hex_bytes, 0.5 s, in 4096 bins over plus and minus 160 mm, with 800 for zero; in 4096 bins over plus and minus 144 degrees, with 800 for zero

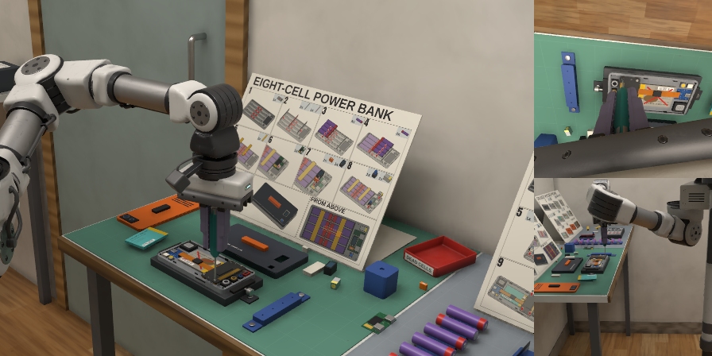R -67 514 976, 0 100 0, -92 0 40, 14. Base. Camera 1466, 1 38 92, 100 -3 0

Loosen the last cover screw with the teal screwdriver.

7FE8067C48007FF6DEFFF800800800
